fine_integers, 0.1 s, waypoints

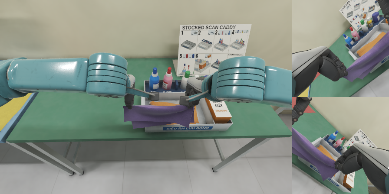R 412 -145 225, 0 0 -100, 100 0 0, 0, tips 15 41 123, 22 49 125, 4 52 123. L 422 53 224, 0 0 -100, -100 0 0, 0, tips 16 -28 124, 20 -41 122, 6 -42 123. Base. Head 0 49. Camera 134 0 576, 66 0 -75, 0 -100 0
41209,-14520,22520,22169,22217,6,0,1545,4085,12307,2211,4933,12538,405,5180,12309,42231,5332,22440,22263,-22153,-67,0,1621,-2814,12376,2044,-4099,12212,552,-4217,12270,0,0,0,-5,8513

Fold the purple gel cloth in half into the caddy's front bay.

41201,-16640,22669,22256,22147,-46,62,1964,7002,10815,1827,2654,11337,463,4492,11949,42190,3044,22572,22259,-22206,20,0,1896,-5926,11149,1770,-2635,11335,475,-3615,11894,41,82,-4,-35,8507
